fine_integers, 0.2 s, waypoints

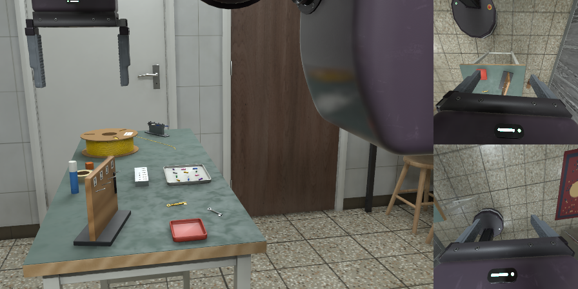R 549 -347 312, 0 0 -100, 0 -100 0, 110. L 310 407 339, 0 0 -100, 0 100 0, 110. Camera -351 287 397, 96 -12 -24, -12 -99 -1
54885,-34691,31227,31414,16,-3,11000,30963,40676,33894,0,-31390,18,11000

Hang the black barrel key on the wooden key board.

54935,-34671,33164,31414,7,-21,11000,31020,40593,35830,-2,-31401,11,11000
